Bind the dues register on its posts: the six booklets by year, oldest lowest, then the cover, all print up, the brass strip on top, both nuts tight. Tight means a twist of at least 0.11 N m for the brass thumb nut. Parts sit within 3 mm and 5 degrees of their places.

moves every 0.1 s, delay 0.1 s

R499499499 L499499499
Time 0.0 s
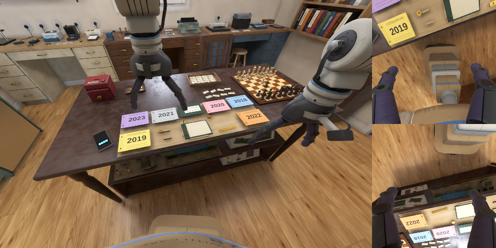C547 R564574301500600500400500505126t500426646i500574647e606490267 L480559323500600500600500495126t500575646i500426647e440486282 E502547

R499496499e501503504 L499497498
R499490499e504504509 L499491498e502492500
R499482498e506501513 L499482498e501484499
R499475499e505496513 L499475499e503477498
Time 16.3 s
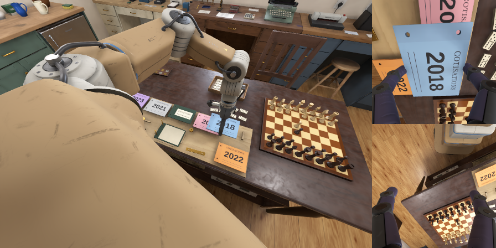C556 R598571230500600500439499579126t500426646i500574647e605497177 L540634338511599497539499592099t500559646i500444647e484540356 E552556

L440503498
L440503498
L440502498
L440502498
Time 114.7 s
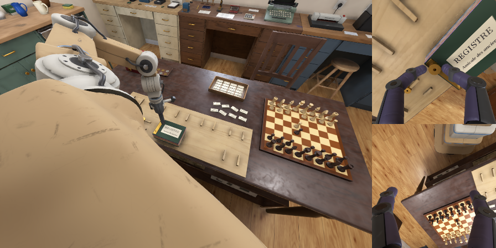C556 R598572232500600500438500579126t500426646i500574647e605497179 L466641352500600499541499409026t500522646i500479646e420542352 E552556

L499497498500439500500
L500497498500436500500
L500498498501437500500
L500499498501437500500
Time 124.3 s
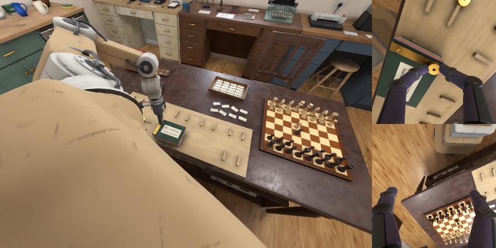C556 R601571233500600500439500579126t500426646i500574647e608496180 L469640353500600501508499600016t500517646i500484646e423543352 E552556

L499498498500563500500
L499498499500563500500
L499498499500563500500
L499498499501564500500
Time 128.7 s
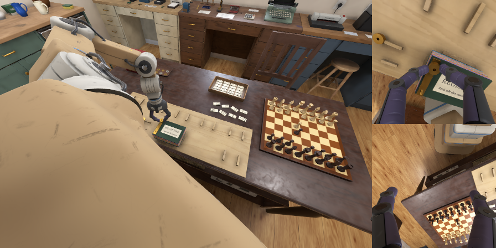C556 R601571233500600500439500579126t500426646i500574647e608496180 L469640353501600500599499487016t500517646i500484646e422542352 E552556

L499498499500559500500t500493497i500509497
L500499499500559500500t500498499i500503499
L500498499500556500500t500501500i500499500
L500498499500537500500t500503500i500497500
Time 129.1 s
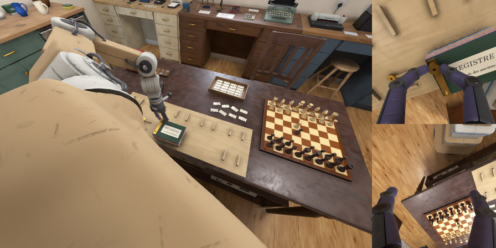C556 R601571233500600500439500579126t500426646i500574647e608496180 L469640353500600499557499418018t500518646i500483646e423543352 E552556

Lt500504500i500496500
hold
hold
L499498498500475500500
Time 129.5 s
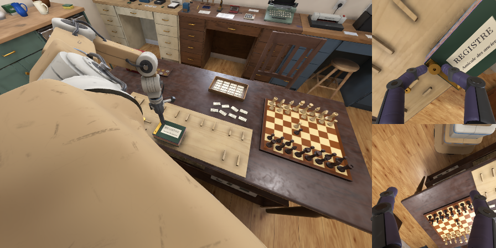C556 R598572232500600500438500579126t500426646i500574647e606498179 L466641352500600499538499407026t500522646i500480647e419544351 E552556

L499497498500451500500
L499497498500437500500
L500498498501437500500
L500498498501437500500
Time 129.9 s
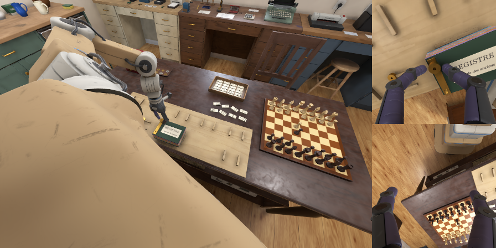C556 R598572232500600500438500579126t500426646i500574647e606498179 L465641352501600499587499450027t500522646i500479647e419544351 E552556

L500498498500438500500
L500498499500436500500
L499499498500437500500
L500499498500437500500
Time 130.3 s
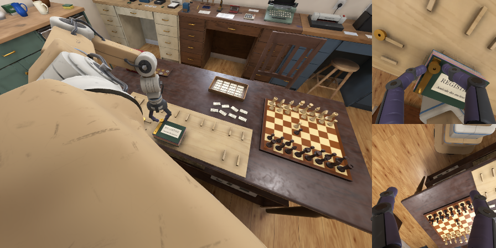C556 R598572232500600500438500579126t500426646i500574647e606498179 L466641352501600500597499525027t500522646i500479647e419544351 E552556

L500498499500436500500
L501498499500437500500
L500499498500436500500
L500499498500437500500
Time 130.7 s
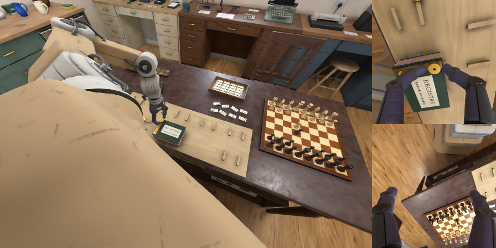C556 R598572232500600500438500579126t500426646i500574647e606498179 L466641352500600501532499595027t500522646i500479647e419544351 E552556

L500498499500437501500
L500498499500438501500
L500499500500436500500
L500500499500438500500
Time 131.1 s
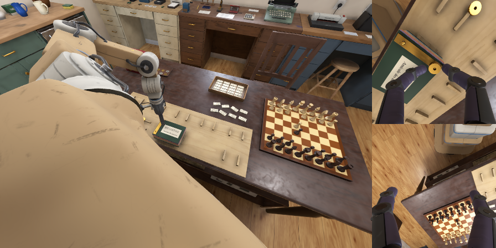C556 R598572232500600500438500579126t500426646i500574647e606498179 L466641352499600500455499590027t500522646i500479647e420545351 E552556

L500500499500437500500
L500500499500438500500
L500499499500442500500t500494500i500505500
L500498499500462500500
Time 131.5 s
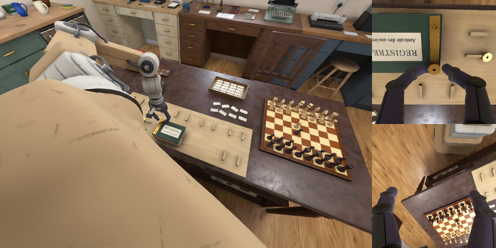C556 R598572232500600500438500579126t500426646i500574647e606498179 L466641352499600500401499512026t500522646i500479647e420546351 E552556

L499498499500484500500t500494500i500505500
Lt500499499i500505500
Lt500495498i500505498
Lt500487495i500517493
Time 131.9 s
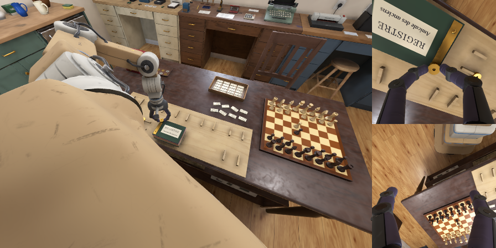C556 R598572232500600500438500579126t500426646i500574647e606498179 L466641352499600499401499488017t500517646i500484647e420546351 E552556

Lt500479491i500527486
Lt500478490i500530484
L500498498501504500500i500531484
L500498498501524500500t500479490
L500498498500546500500
L500498498500559500500
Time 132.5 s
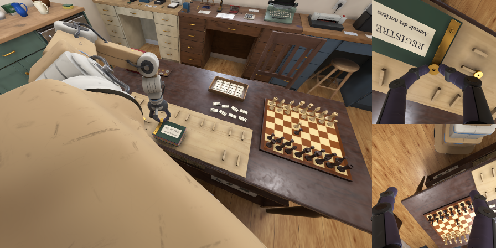C556 R601571233500600500439500579126t500426646i500574647e609496180 L469640353499600500400499501014t500515646i500485646e423545352 E552556

L500498498500562500500
L500498498500562500500
L500498498500562500500
L499498498500561500500
